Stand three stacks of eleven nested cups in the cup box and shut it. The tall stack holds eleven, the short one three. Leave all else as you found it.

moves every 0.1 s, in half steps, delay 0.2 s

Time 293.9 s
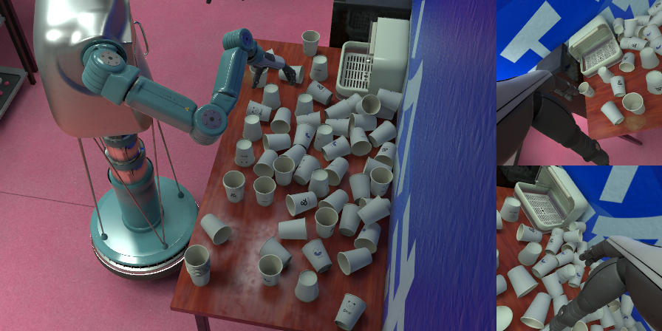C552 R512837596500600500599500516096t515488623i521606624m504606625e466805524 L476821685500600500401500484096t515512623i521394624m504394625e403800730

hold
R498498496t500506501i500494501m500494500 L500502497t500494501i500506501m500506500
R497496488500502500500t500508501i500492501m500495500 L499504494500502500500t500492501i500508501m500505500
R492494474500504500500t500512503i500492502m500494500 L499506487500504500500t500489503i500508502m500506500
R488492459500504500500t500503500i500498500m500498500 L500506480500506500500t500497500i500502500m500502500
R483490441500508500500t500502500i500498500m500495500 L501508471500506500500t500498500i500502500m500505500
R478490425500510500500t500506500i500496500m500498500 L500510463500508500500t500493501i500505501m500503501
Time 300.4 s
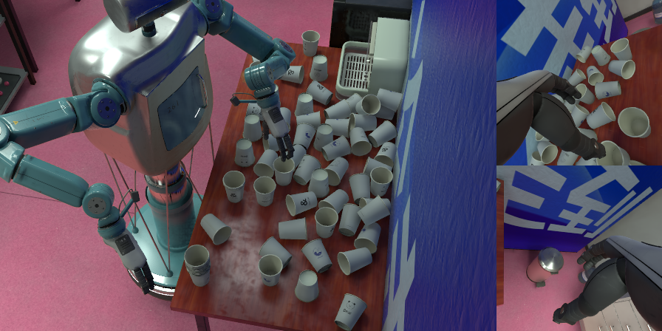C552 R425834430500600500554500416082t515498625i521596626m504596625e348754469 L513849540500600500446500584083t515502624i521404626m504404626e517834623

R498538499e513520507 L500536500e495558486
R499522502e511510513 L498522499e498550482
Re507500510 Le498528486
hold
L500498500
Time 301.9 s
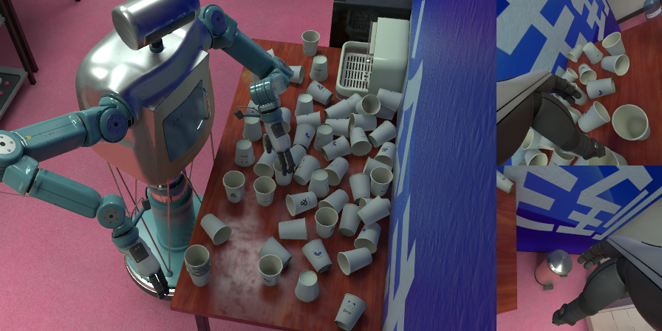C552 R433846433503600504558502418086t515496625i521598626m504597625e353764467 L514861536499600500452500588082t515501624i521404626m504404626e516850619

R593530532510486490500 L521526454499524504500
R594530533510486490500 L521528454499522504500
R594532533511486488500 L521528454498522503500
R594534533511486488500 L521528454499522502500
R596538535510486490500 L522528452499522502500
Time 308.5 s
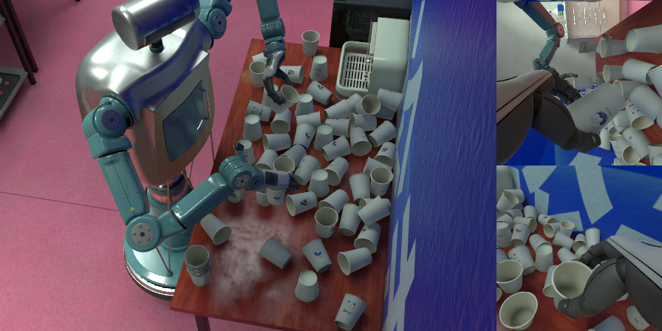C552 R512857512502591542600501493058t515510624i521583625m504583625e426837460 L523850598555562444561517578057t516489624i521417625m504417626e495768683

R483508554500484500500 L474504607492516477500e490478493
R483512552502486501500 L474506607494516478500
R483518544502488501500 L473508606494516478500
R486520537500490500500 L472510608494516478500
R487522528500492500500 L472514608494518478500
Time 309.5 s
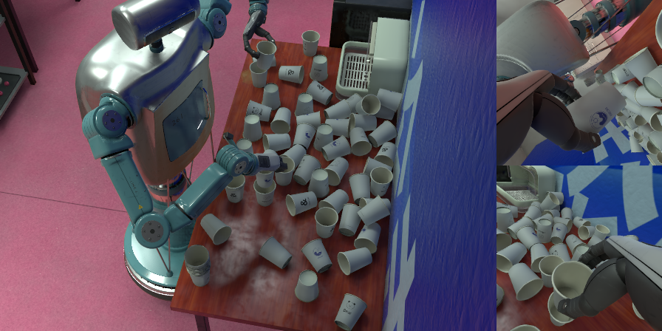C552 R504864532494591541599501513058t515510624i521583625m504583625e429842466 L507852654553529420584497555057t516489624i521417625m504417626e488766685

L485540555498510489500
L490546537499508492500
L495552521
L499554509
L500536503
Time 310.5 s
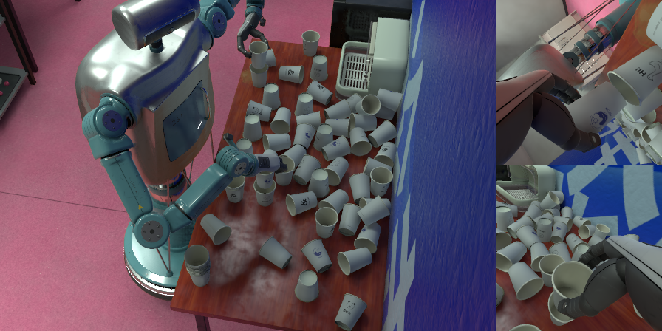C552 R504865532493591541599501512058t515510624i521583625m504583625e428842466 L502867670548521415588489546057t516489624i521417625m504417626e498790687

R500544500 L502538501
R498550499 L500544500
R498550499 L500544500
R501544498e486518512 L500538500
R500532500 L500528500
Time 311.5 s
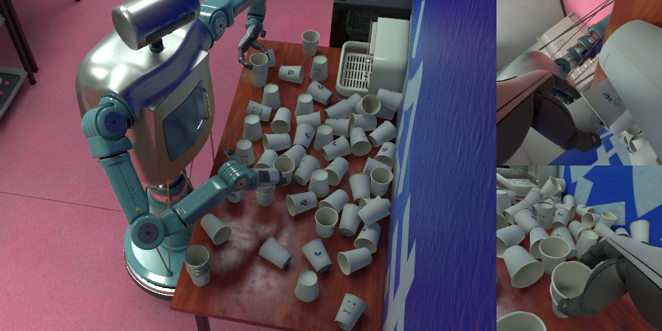C552 R504881532493591541599501512057t516510624i521582625m504582625e423848469 L502881670548521414588489546057t516489624i521417625m504417626e502807683

hold
Rt500502500i500498500 Li500502500
Rt500501500i500499500 Lt500499500i500501500
Rt500499500i500501500m500501500 Lt500501500i500499500m500499500
Rt500498500i500502500m500502500 Lt500502500i500498500m500498500
Rt500498500i500502500m500503500 Lt500502500i500497500m500497500
Rt500497500i500503500m500503500 Lt500503500i500497500m500497500
Rt500494500i500506500m500506500 Lt500506500i500494500m500494500
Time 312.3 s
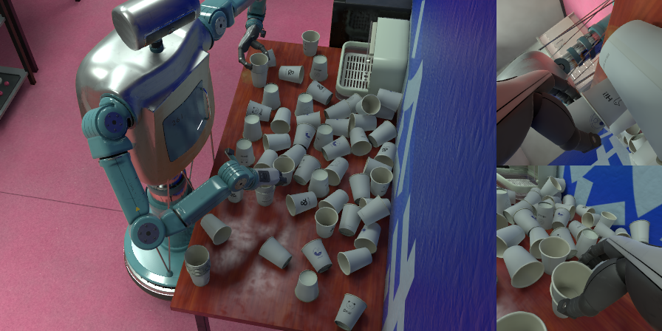C552 R504881532493591541599501512058t516510624i521584625m504583625e423848469 L502881670548521415588489546059t516490624i521416626m504416626e502806683

Rt500489500i500511500m500511500 Lt500510500i500490500m500490500
Rt500489500i500511500m500512500 Lt500509500i500492500
hold
hold
hold
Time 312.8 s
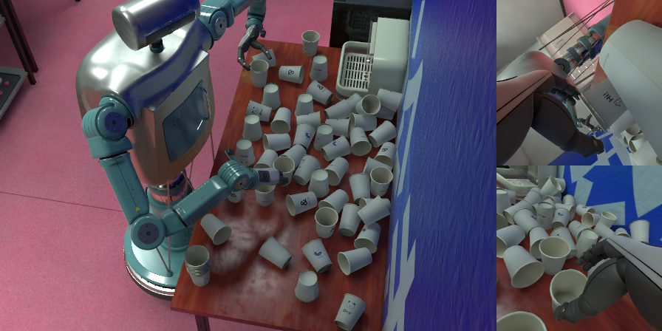C552 R504881532493591541599501512080t515499624i521594626m504594625e423848469 L502881670548521415588489546078t515499625i521406626m504406626e502806683

R500498500 L500498500
R500486500 L500486500
R500474500 L500474500
R497474500498498499500 L508468496502498501500
R493478503497494498500 L520470490504494505500
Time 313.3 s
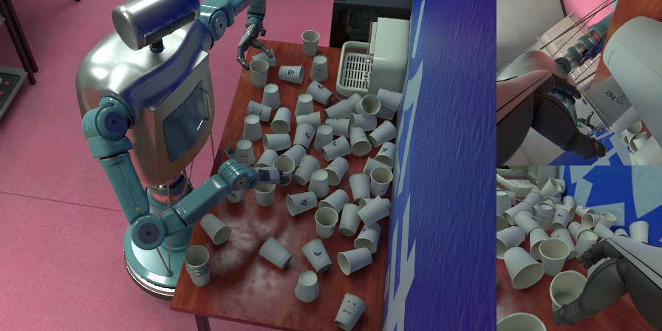C552 R504879532494591541599501512087t515496624i521597625m504598625e424848468 L502879670548521415588489546082t515502624i521405626m504405626e502805684

R481478506492482494500 L540472482507490510500
R469476509486472492500 L559474473510484517500
R463478510484468491500 L576482466512478521500
R462480512483466490500 L587494462515476523500
R460486511483466490500 L594508459517476524500
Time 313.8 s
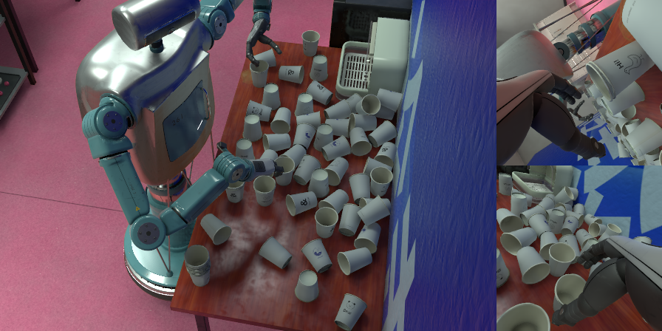C552 R499872533492594533596498527087t515496624i521597625m504598625e425844466 L513872666553531421584494554082t515502624i521405626m504405626e501792685

R460492511483466490500 L595516457517474524500
R460502511481466492500 L595522457517474524500
R460508511481466492500 L592524458517474524500
R460520511483466490500 L583528464515476523500
R462528512483468490500e498482489 L569528469513480519500
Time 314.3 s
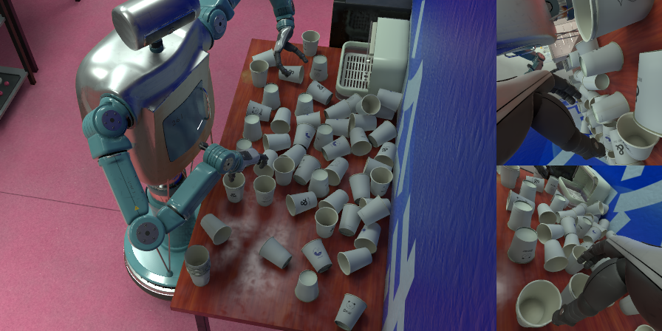C552 R489871535494599515583497556087t515496624i521597625m504598625e425840462 L538876655559554441570502572082t515502624i521405626m504405626e501785685

R466530510486472492500e504474484 L548524478508486513500
R474526506489478495500e508474486 L529520487504492508500
R485516504492488497500e506486492 L514512495502496504500
R496504502498496499500 L504504498502498501500
hold
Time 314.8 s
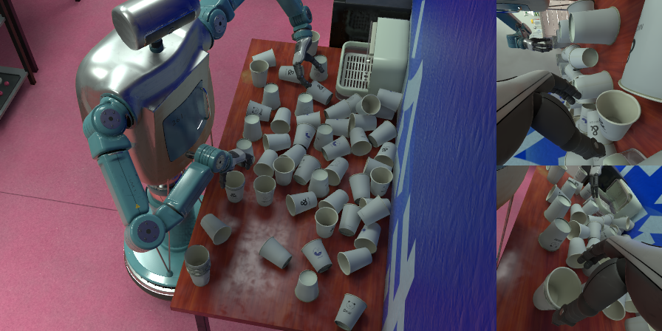C552 R480877537500600500566500575087t515496624i521597625m504598625e425835458 L552883650558567454559504581082t515502624i521405626m504405626e504790684

hold
R500500500
hold
hold
L499500502
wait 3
R500514500t500505500i500495500m500494500e502496497 L500520500t500495500i500504500m500504500
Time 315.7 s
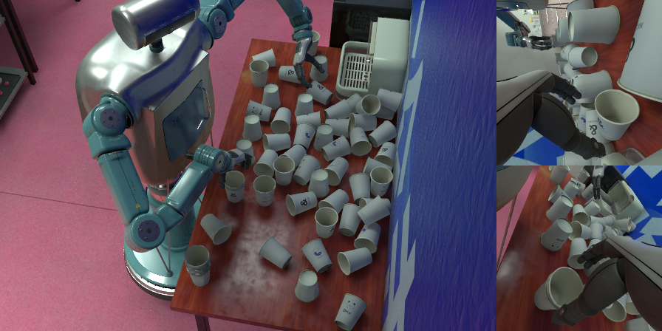C552 R480878537500600500565500576087t515496624i521597625m504598625e425834458 L552883650558567454559504581082t515502624i521405626m504405626e504790684

R500530500e504490495 L498540499
R501536498t500505500e505488496 L498550499i500504500m500504500
R500536497t500502500i500499500m500499500e505490496 L500548500t500496500i500504500m500504500
R498530499t500503500i500498500m500499500e507494497 L500540500i500501500m500501499
R500522500t500502500i500499500e506496499 L500530500t500499500i500501500m500502500
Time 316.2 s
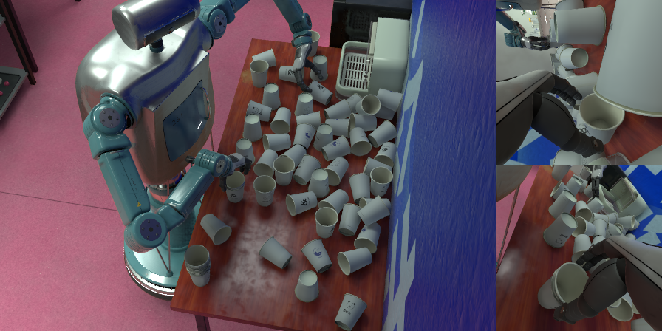C552 R480884537500600500565500576076t516501624i521593625m504592625e426833457 L552892650558567454559504581073t516497625i521409626m504409626e505796683

Rt500503500i500498500m500498500 L500516500t500498500i500501500m500501500
Rt500501500m500499500 Li500502500
R500500500 Lt500499500i500499500
Lt500498500i500501500m500501500
Lt500501500
Li500501500
Rt500505500i500495500m500495500 Lt499496500i500504500m500505500
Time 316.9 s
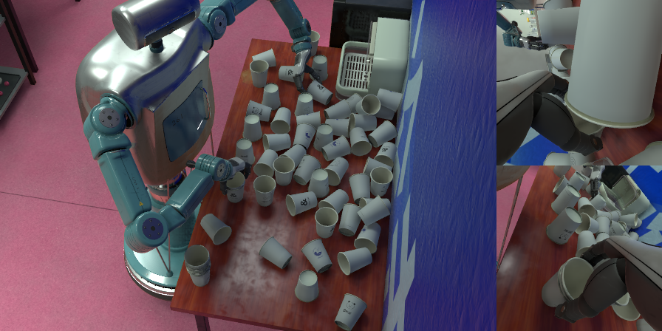C552 R480887537500600500565500576072t516504624i521591625m504591625e427832457 L552897650558567454559504581067t516494625i521412626m504412626e507802681

R500502500e506492499 L500502500i500504500
Ri500495500m500495500e508490499 Li500504500m500505500
Rt499504500i500495500m500495500 Lt500496500i500504500m500504500
Rt499504500i500495500m500495500 Lt501498500i500501500m500501500
R500500500t500501500i500499500m499500500
Rt501503500m500501500 Lm500499500
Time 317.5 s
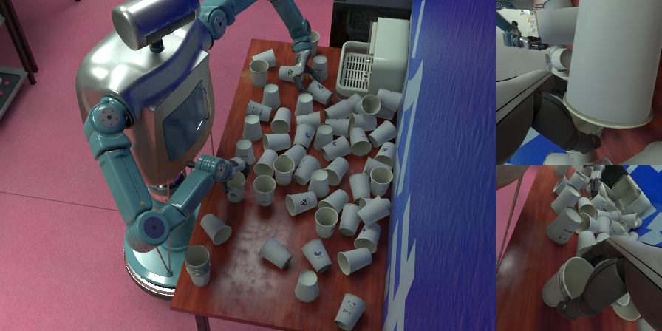C552 R480888537500600500565500576061t515508624i521585625m504584625e428830457 L552897650558567454559504581059t515491624i521416626m504417626e507803681

R500494500 L500492500t500497500i500502500m500501500
R500480500i500498500m500499500e513474492 L497480500502500501500
R500466500i500497500e518462488 L489464505507500507500
R500456500 L477452508513500517500
R500448500t500503500 L467442511517500524500i500502500
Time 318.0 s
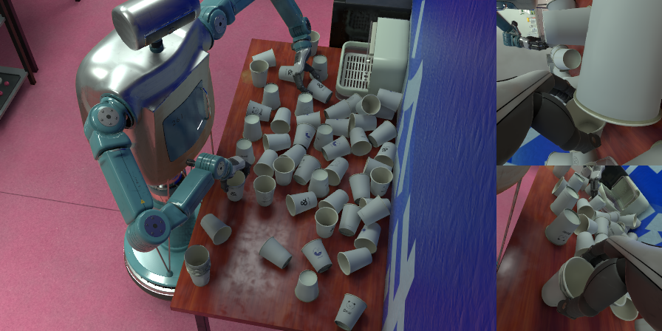C552 R480885537500600500565500576060t516509624i521585625m504584625e429828456 L551894650558568455559504581059t515490624i521415626m504417626e506800682

R500440500 L461438514522500528500
R503438500 L458438514524500532500
R508436499500504500500 L458440514524500532500
R517438497500506500500 L459442515524500532500
R522440496500508500500 L459442515524500532500
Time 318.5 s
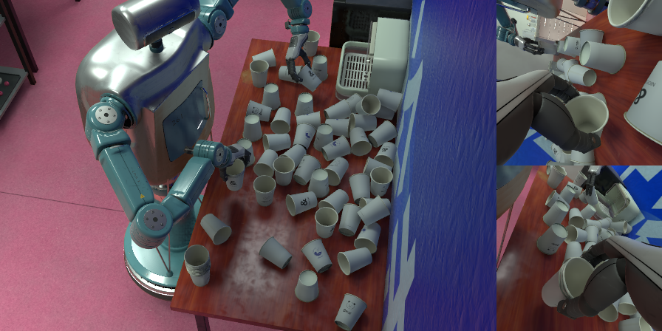C552 R481870537500600500566500575060t516509624i521584625m504584625e432819454 L541879654539587470557503582058t515490624i521416626m504417626e501780683

R528444495500512500500 L458444514524502532500e497438473
R535450493500516500500 L458448514524502532500
R539460494500516500500 L459454515524500532500
R541470495500516500500 L459458515524500532500
R542482493500516500500 L459462512524500532500
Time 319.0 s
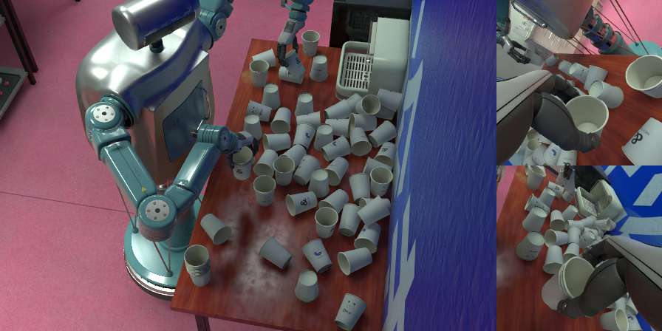C552 R488855536500600500573500568060t516509624i521584625m504584625e437811454 L529865659511599491558501582058t515490624i521416626m504417626e500761677

R540492492500518500500 L459466512524500532500
R539502491500518500500 L458472514524500532500
R536510494500516500500 L459478515524500532500
R532516496501512498500 L459488515524500532500
R525522496500510497500 L459498515525500530500
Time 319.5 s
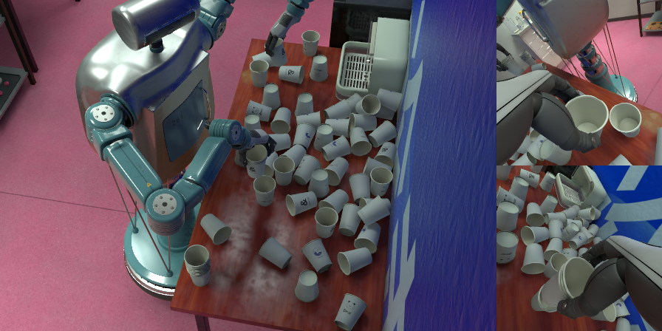C552 R499852534500600500583500556060t516509624i521584625m504584625e442808456 L516856663482597514557499582058t515490624i521416626m504417626e505751666

R518528496498508499500 L461508514523500529500
R511532498500504500500 L463520513520500527500
R506532499500502500500 L473534510515500521500
R502530501 L486548505509500511500
R500522500 L493544503
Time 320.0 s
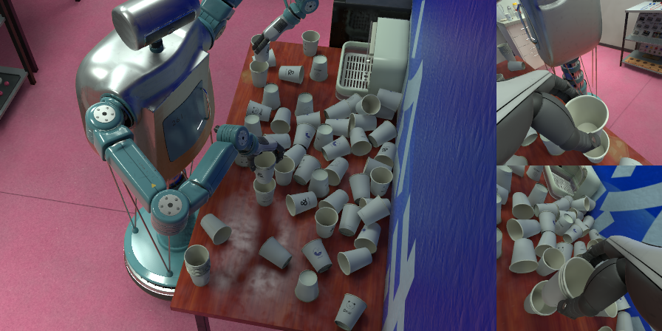C552 R504859533500600500587500549060t516509624i521584625m504584625e444812459 L505857668457584533558498581058t515490624i521416626m504417626e514754659

R500510500 L497524500
hold
hold
hold
hold
R500516500 L500512500
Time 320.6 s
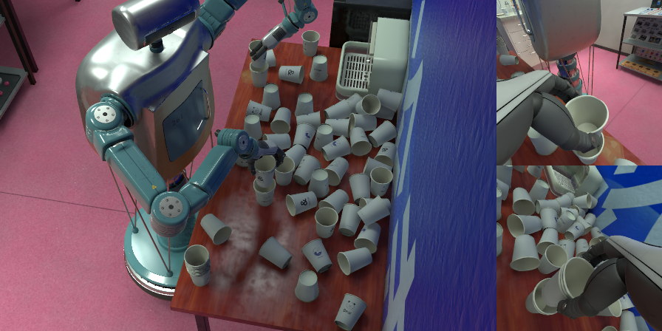C552 R504863533500600500587500549060t516509624i521584625m504584625e444815459 L504864668455582535558497581058t515490624i521416626m504417626e518761660

R498532499 L500528500
R498548499 L502542501
R501556498 L502548501
R500556500 L500546500
R500546500 L500540500
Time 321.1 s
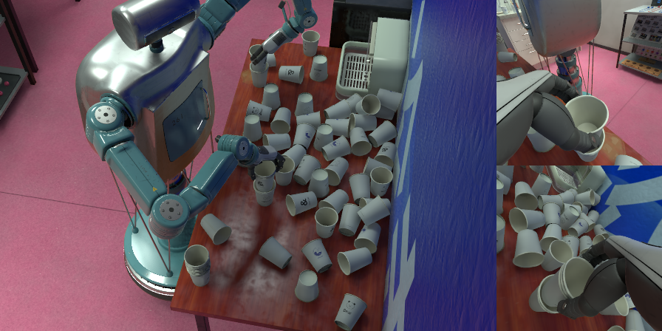C552 R504871533500600500587500549060t516509624i521584625m504584625e443818460 L504871668455582535558497581058t515490624i521416626m504417626e519766662

R500536500 L500530500
R500524500 L500520500i500502500m500502500
R500512500
Lt500497500
L500500500i500502500
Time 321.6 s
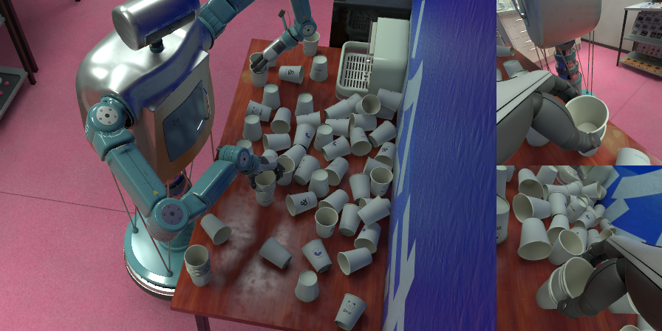C552 R504881533500600500587500549060t516509624i521584625m504584625e441824461 L504879668455582535558497581057t515490624i521416626m504418626e521774665

hold
Rt500502500 Lt500498500
Rt500501500i500499500 Lt500499500i500501500m500501500
Rt500499500i500501500m500501500 Lt500501500i500499500m500499500
Rt500498500i500502500m500502500 Lt500502500i500498500m500498500
Rt500498500i500502500m500503500 Lt500503500i500497500m500497500
Rt500497500i500503500m500503500 Lt500503500i500497500m500497500
Rt500494500i500506500m500506500 Lt500506500i500494500m500493500
Rt500491500i500509500m500509500 Lt500509500i500491500m500489500
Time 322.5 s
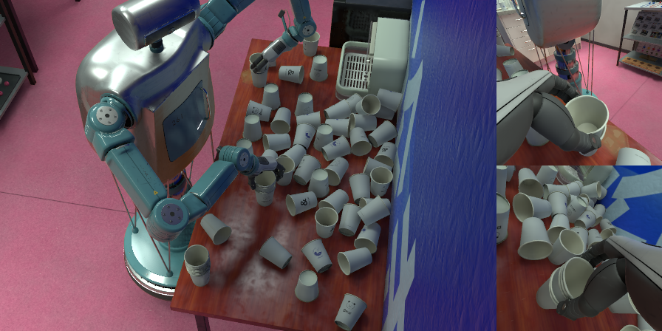C552 R504881533500600500587500549064t515507624i521586625m504586625e441825461 L504879668455582535558497581061t515492625i521414626m504416626e521774665

Rt500492500
hold
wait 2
R500498500 L500498500
R500486500 L500488500
R500474500 L503474500
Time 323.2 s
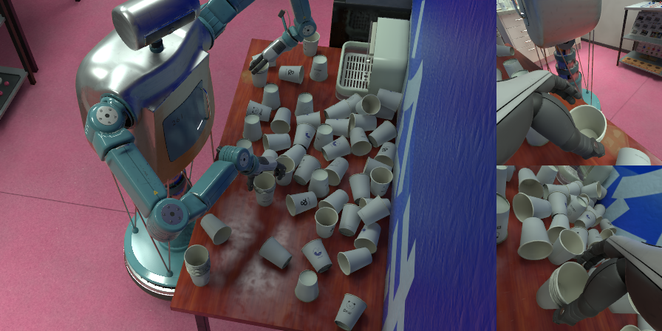C552 R504881533500600500587500549083t515498624i522595625m504595625e441825461 L504879668455582535558497581081t515501624i521405626m504405626e521774665

R500474500 L514462501498496496500
R500480500 L529458504494494488500
R500478500 L553466506487492481500
R500476500 L570480509482490474500
R500474500 L577504509479488470500
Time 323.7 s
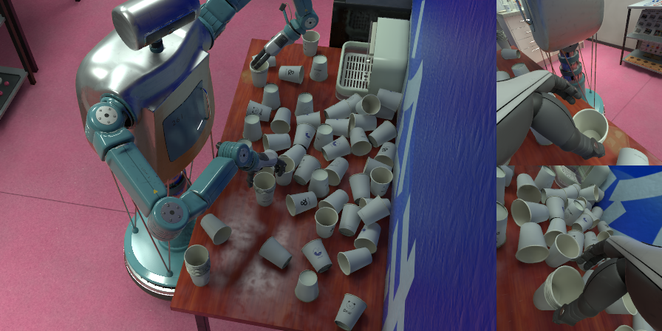C552 R504876533500600500587500549083t515497624i522595625m504595625e442822460 L507872668458585532556497583081t515501624i521405626m504405626e519767664

R500472500 L579524510479488468500
R500472500 L579540510479488468500
R500474500 L576548511481488472500
R500478500 L560548506485490477500
R500482500502500501500 L539542504490494483500
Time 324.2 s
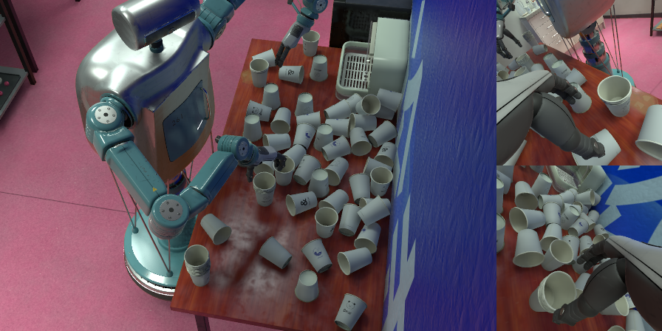C552 R504868533500600500587500549083t515497624i522595625m504595625e443818459 L528874670480597512546499589081t515501624i521405626m504405626e513772672

R500488500 L520524502
hold
R500500500
hold
L500504500t500498500i500502500m500502500
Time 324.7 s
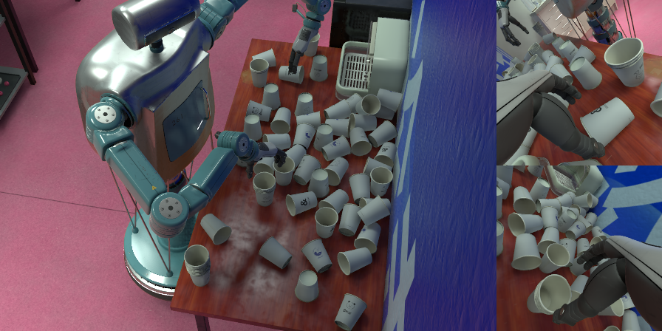C552 R504864533500600501587500549083t515497624i522595625m504595625e443816459 L538883671492600503542501591081t515501624i521405626m504405626e511783677

L501520498498500499500t500495500i500504500m500504500
L501538498
L500550500t500496500i500504500m500504500
L500550500t501500500i500499500m500500499
L500540500t500497500i500501500m500501499
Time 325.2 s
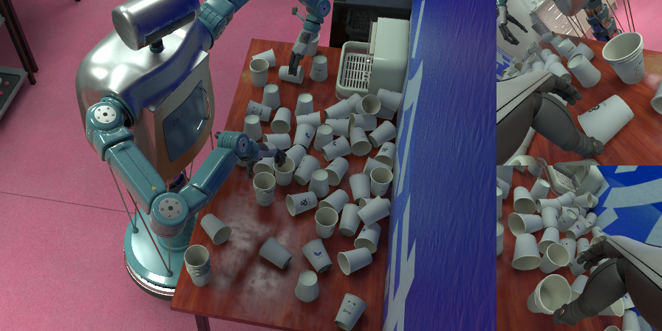C552 R504865533500600501587500549083t515497624i522595625m504595625e443816459 L538887671492600502542501591074t515497624i521408626m504408626e511787678

L500528500t500498500i500501500m500502500
L500516500i500501500m500501500
Lt500498500i500502500m500502500
Lt500499500i500499500m499500500
Lt500497500i500501500m500501500
